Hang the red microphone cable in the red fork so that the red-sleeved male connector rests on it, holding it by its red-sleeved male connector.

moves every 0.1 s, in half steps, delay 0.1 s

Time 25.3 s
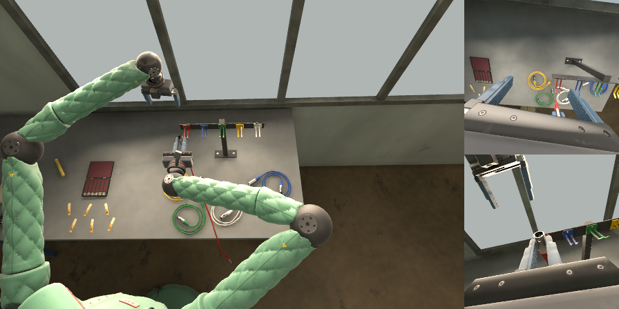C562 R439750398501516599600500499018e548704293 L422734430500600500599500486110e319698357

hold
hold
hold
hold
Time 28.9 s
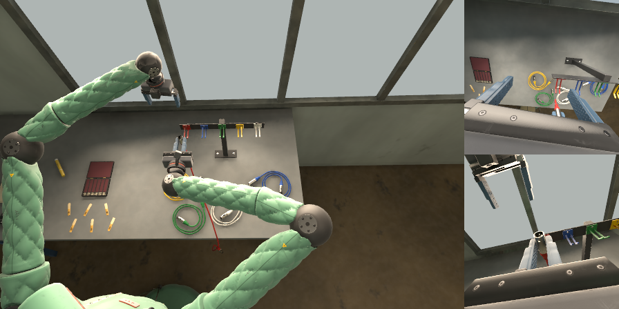C562 R439750398501516599600500499018e548704293 L422734430500600500599500486110e319698357

hold
hold
hold
hold
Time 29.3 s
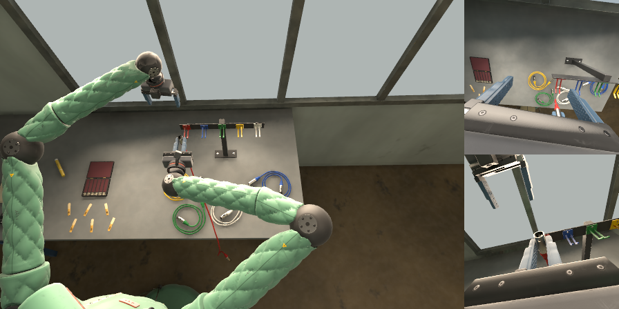C562 R439750398501516599600500499018e548704293 L422734430500600500599500486110e319698357

hold
hold
hold
hold
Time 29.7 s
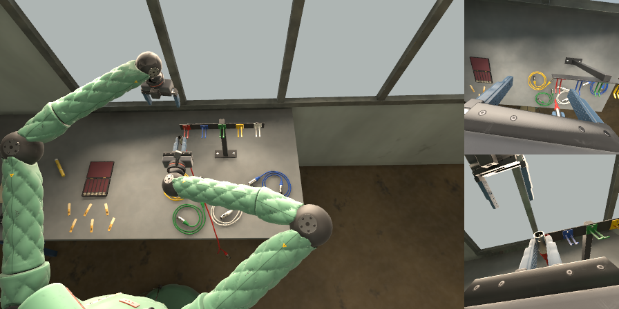C562 R439750398501516599600500499018e548704293 L422734430500600500599500486110e319698357

hold
hold
hold
hold
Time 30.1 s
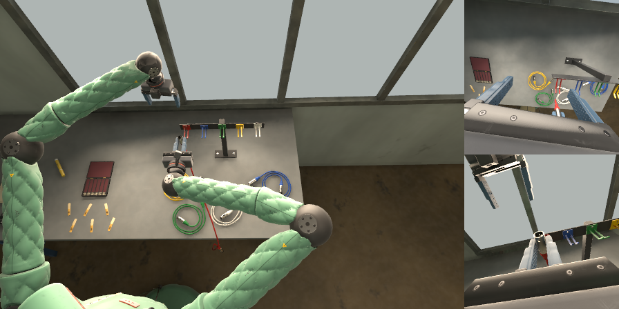C562 R439750398501516599600500499018e548704293 L422734430500600500599500486110e319698357

hold
hold
hold
hold
